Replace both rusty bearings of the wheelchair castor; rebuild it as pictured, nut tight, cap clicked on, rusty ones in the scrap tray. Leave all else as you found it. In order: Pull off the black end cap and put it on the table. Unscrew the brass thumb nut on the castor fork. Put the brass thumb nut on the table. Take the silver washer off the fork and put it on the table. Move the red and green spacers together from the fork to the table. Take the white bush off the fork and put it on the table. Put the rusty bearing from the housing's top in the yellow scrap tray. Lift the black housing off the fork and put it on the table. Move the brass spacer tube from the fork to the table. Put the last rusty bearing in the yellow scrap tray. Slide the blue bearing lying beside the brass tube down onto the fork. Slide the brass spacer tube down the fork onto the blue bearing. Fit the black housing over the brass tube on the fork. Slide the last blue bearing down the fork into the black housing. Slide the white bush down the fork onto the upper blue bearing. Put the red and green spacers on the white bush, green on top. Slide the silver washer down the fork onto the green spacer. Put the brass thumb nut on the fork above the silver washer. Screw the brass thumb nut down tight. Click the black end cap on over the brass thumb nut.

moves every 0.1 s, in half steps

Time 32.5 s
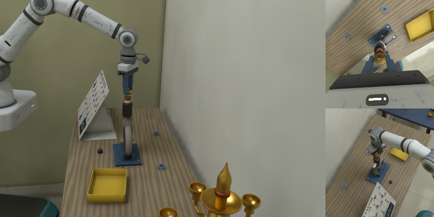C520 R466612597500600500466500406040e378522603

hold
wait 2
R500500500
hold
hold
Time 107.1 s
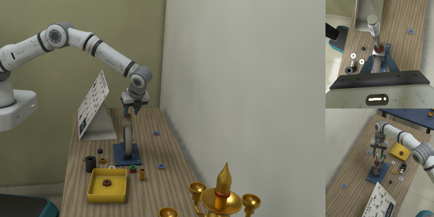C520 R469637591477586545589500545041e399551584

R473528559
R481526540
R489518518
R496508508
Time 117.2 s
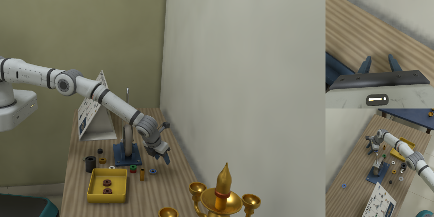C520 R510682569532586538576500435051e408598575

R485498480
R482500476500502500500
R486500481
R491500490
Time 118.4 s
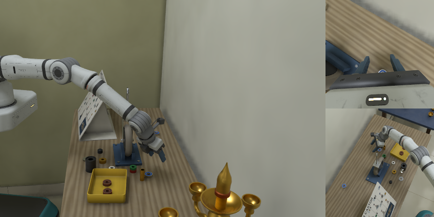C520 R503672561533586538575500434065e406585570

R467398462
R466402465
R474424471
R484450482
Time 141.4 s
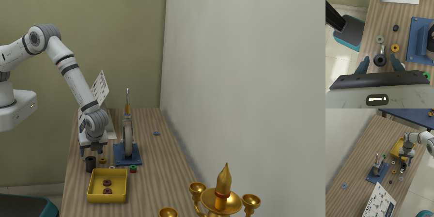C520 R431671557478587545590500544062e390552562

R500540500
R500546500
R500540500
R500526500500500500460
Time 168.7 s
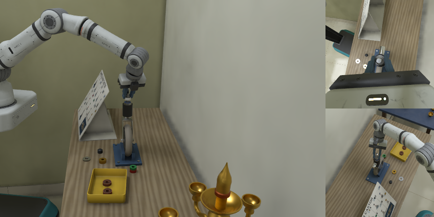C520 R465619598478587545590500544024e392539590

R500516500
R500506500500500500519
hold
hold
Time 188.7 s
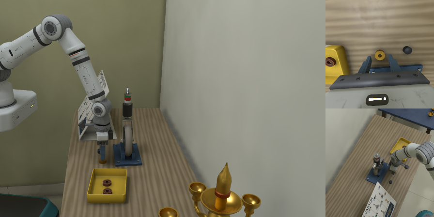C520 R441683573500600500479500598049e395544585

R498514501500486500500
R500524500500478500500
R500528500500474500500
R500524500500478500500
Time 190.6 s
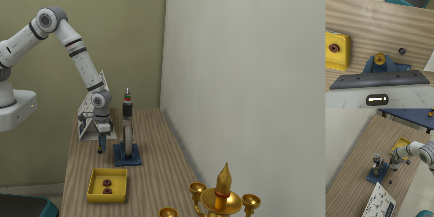C520 R442670573500600500459500591032e388535587

R510384512
R515384514500504500500
R521386521500514500500
R527390525500522500500
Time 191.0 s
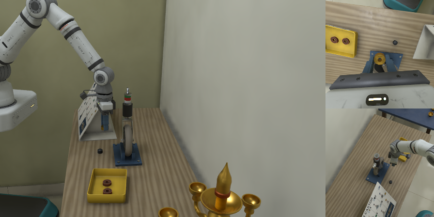C520 R445646576501600500463501593032e378524592

R531394530501526502500
R534394535502526499500
R537396537502526499500
R539396538500526500500
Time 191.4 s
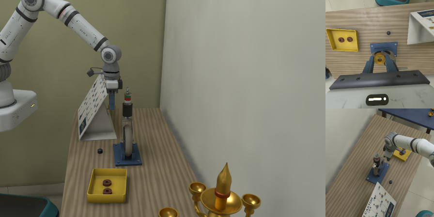C520 R451624583500600500481500598032e372518597

R539400538500530500500
R542402539500532500500
R540410540502524499500
R542424541502514499500
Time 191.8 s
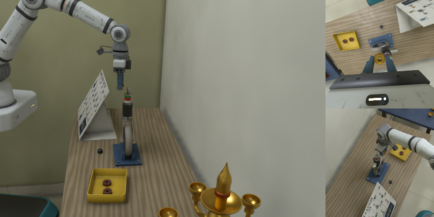C520 R460604591500600500500500600032e371517601

R536460535500508500500
R528494529500506500500
R517522515500504500500
R509532508
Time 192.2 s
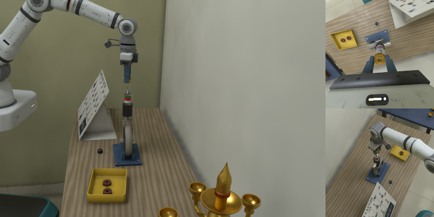C520 R466601596500600500505500600032e375520603

R501524502
R498510501
hold
hold
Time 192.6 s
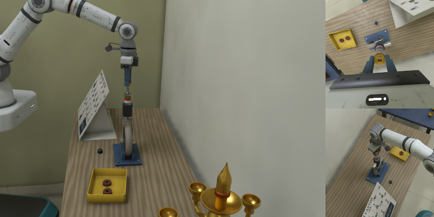C520 R466604597500600500505500600032e376521603

R500510500
R500518500
R500524500
R500524500
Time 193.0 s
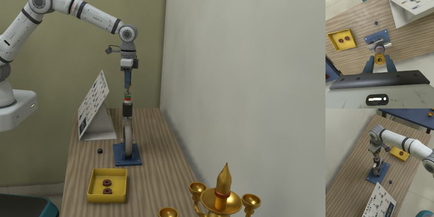C520 R466608597500600500505500600032e377521603

R500524500
R500522500
hold
R500504500
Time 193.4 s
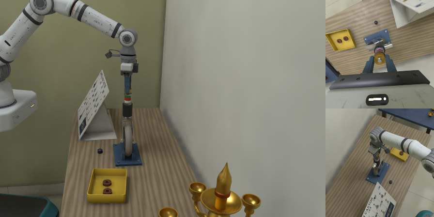C520 R466612597500600500505500600032e378522603

hold
hold
R500502500500524500500
R500502500502550499500
R500502500502580499500
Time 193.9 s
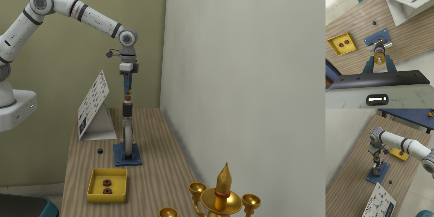C520 R466612597500600500521500598032e378522603

R500502500502602499500
R500502500502616499500
R500502500502620499500
R500502500502620499500
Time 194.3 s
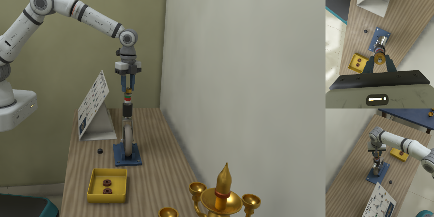C520 R466612597500600499583501556032e378522603

R500502500502618499500
R500502500502618499500
R500502500501618497500
R500502500501618497500
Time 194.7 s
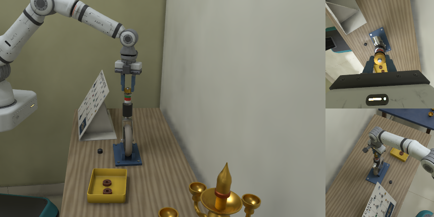C520 R466612597499600499597501477032e379523603

R498502501501618497500
R498502501501618497500
R498502501501614497500
R498502501502592499500
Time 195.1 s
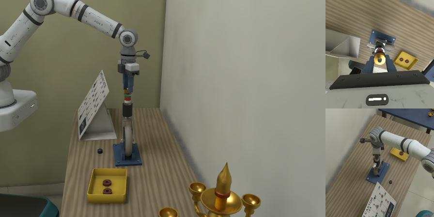C520 R466612597500600500550500413032e378522603

R498502501500566500511
R498502501500538500500
R500502500502518499500
R500500500502506499500
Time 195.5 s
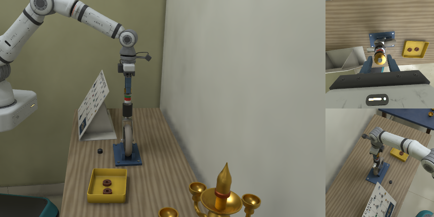C520 R466612597500600500520500402043e378522603

R500500500500502500500
hold
R500498500
hold
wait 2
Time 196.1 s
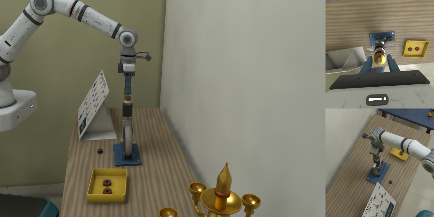C520 R466612597500600500519500402043e378522603

R500500500500476500500
R498500501500450500500
R498500501500420500500
R500498500500398500500
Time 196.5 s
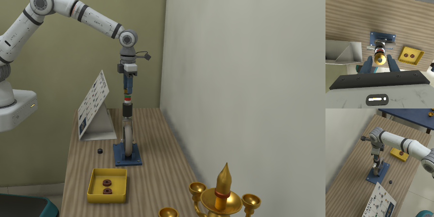C520 R466612597500600500548500412043e378522603

R500498500498386501500
R499500498498384501500
R500500500500384500500
R500500500500382500500
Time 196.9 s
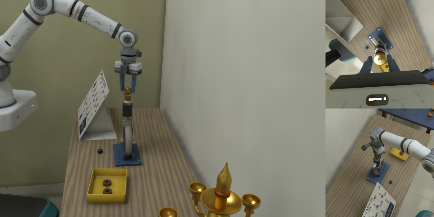C520 R466612597500600500597500474043e378522603

R500500500500382500500
R498498501500382500500
R500498500500384500500
R500500500497384499500
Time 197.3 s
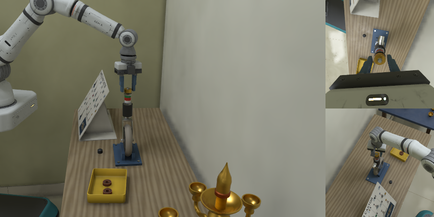C520 R466612597500600500589500545043e378522603

R500500500497384499500
R498498501498382501500
R500498500500382500500
R500500500500384500500
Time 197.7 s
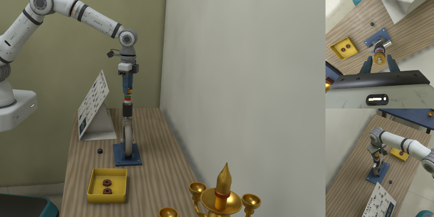C520 R466612597500600500518500598043e378522603

R500500500498384501500
R500500500498382501500
R500500500498382501500
R499500498500384500500
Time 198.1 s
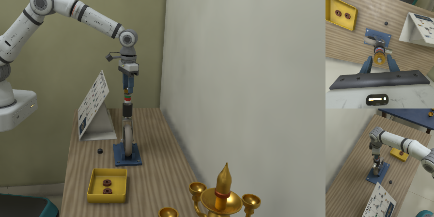C520 R466612597500600500449500586043e378522603

R498498501500384500500
R498498501500384500500
R500498500497382499500
R500500500497382499500
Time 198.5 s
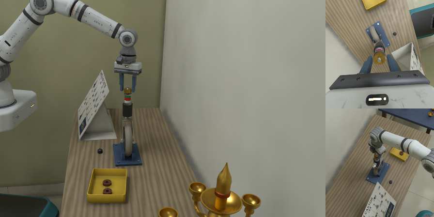C520 R466612597500600500402500521043e378522603

R500500500500384500500
R500500500500384500500
R499498498500382500500
R498498501498386501500
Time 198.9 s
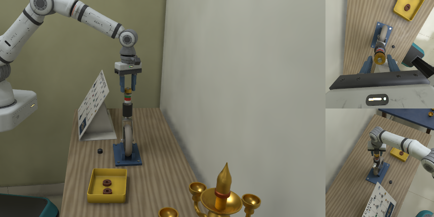C520 R466612597500600500424500434043e378522603

R500498500498410501500
R500500500499436498460
R500500500500464500460
R498500501500482500460
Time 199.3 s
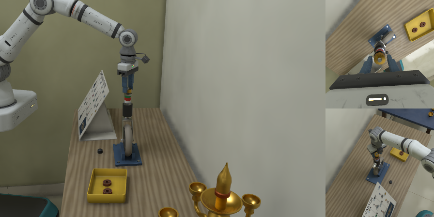C520 R466612597500600500465500406040e378522603

R500500500500494500460
hold
hold
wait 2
R500500500500522500500
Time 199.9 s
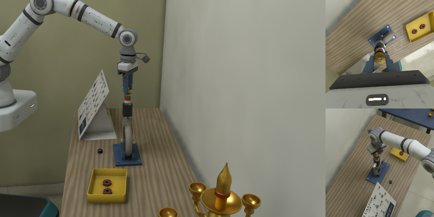C520 R466612597500600500467500405033e378522603

R500500500500550500500
R500500500502580499500
R500500500502602499500
R500500500502614499500
